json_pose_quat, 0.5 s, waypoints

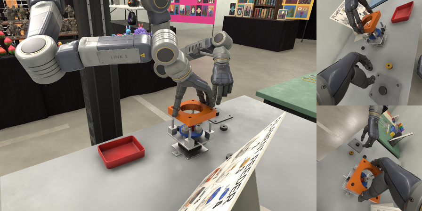R 479 86 153, 0 0 -100, -1 100 0, 96, tips 15 -13 122, 21 110 122, 4 108 125, -12 108 121, -28 100 104. L 391 294 101, 0 0 -100, -75 66 0, 28, tips 16 -26 123, 23 -69 125, 6 -69 124, -10 -40 66, -21 -39 59. Base. Camera 955 -346 472, -75 49 -44, 55 84 0
{"right": {"position": [0.479, 0.086, 0.153], "rotation": [0.002, 0.004, -1.000, 0.002], "gripper": 0.096, "thumb": [0.015, -0.013, 0.122], "index": [0.021, 0.110, 0.122], "middle": [0.004, 0.108, 0.125], "ring": [-0.012, 0.108, 0.121], "little": [-0.028, 0.100, 0.104]}, "left": {"position": [0.391, 0.294, 0.101], "rotation": [0.001, 0.414, -0.910, -0.001], "gripper": 0.028, "thumb": [0.016, -0.026, 0.123], "index": [0.023, -0.069, 0.125], "middle": [0.006, -0.069, 0.124], "ring": [-0.010, -0.040, 0.066], "little": [-0.021, -0.039, 0.059]}, "base": [0.000, 0.000, 0.000]}

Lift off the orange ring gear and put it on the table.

{"right": {"position": [0.511, -0.013, 0.152], "rotation": [0.003, 0.003, -1.000, 0.002], "gripper": 0.092, "thumb": [0.015, 0.023, 0.125], "index": [0.020, 0.086, 0.129], "middle": [0.004, 0.096, 0.126], "ring": [-0.012, 0.103, 0.122], "little": [-0.027, 0.100, 0.104]}, "left": {"position": [0.451, 0.193, 0.124], "rotation": [0.000, 0.398, -0.917, 0.000], "gripper": 0.032, "thumb": [0.015, -0.023, 0.124], "index": [0.023, -0.071, 0.125], "middle": [0.006, -0.071, 0.125], "ring": [-0.010, -0.040, 0.067], "little": [-0.021, -0.039, 0.060]}}
